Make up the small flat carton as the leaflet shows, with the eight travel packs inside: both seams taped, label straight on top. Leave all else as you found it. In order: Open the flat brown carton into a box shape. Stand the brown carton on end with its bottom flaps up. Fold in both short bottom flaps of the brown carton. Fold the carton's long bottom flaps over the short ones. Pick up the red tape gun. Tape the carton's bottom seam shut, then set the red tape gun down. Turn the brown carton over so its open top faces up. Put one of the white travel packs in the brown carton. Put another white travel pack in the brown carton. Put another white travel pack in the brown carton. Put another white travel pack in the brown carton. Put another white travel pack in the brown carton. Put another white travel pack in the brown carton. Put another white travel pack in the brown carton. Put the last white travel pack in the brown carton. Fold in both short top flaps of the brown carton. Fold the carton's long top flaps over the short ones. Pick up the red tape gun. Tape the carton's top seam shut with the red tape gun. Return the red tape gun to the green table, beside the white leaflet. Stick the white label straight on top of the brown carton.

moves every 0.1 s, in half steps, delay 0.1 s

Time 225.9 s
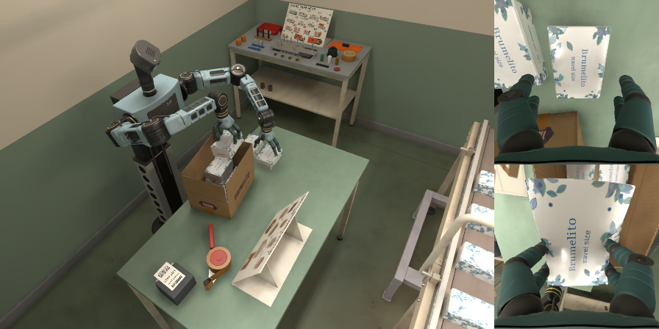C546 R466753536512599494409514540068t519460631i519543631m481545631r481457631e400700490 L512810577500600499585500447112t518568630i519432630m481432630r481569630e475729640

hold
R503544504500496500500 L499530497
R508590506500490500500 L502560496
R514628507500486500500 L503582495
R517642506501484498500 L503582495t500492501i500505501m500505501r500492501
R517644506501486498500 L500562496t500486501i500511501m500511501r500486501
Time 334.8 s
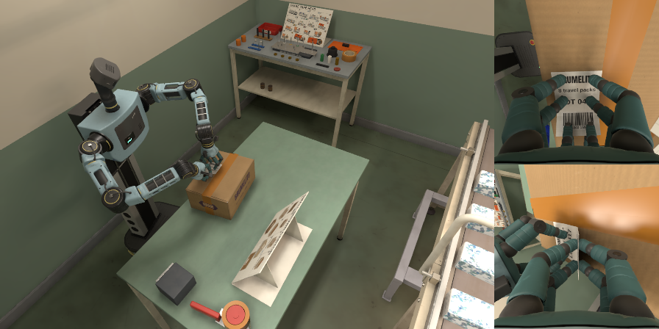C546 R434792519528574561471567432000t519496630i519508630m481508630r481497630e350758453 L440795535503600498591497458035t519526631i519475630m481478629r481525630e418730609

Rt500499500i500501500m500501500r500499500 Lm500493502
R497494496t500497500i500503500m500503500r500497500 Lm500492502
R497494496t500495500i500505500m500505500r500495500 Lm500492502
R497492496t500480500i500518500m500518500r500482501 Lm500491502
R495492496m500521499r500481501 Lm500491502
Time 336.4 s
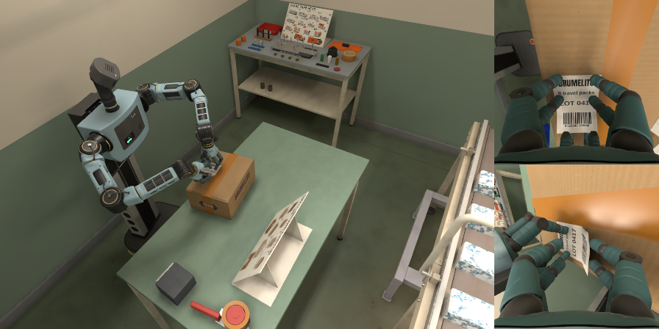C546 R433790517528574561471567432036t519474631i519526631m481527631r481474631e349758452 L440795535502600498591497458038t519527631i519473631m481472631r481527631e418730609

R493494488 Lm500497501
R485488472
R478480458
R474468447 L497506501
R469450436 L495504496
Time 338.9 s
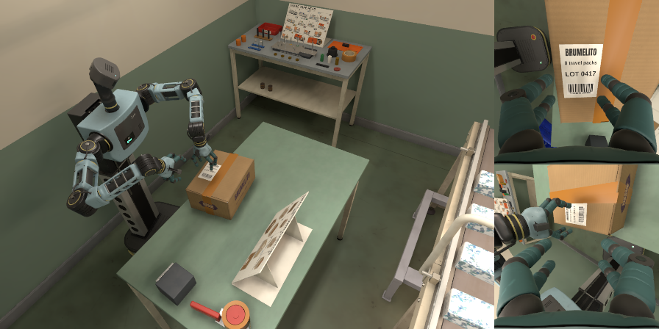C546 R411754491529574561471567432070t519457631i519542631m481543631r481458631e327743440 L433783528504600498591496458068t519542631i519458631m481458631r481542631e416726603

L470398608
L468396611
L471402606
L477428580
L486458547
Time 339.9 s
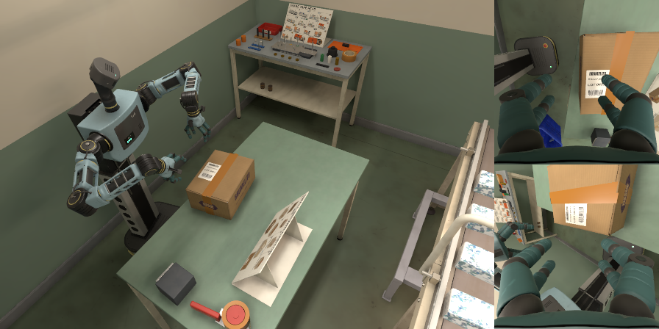C546 R411754491528574561471567432070t519457631i519542631m481543631r481458631e327743440 L427760552503600498591496458069t519543631i519457631m481457631r481543631e414715628

hold
L498500504
R498500504 L498500504
hold
L498498504
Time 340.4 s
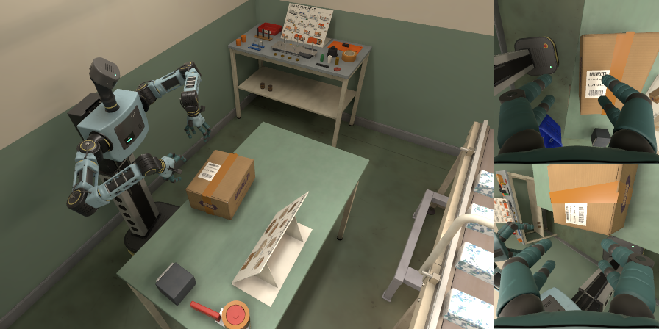C546 R411754491528574561471567432070t519457631i519542631m481543631r481458631e327743440 L427760552503600498591497458069t519543631i519457631m481457631r481543631e414715628

hold
L498498504
hold
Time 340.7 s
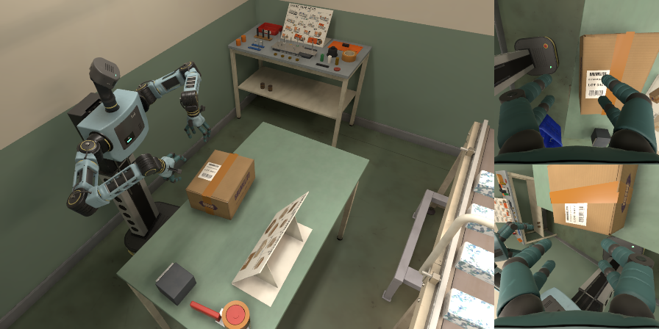C546 R411754491528574561471567432070t519457631i519542631m481543631r481457631e327743440 L427760552503600498591497458069t519543631i519457631m481457631r481543631e414715628

hold
hold
hold
hold
hold
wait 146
done
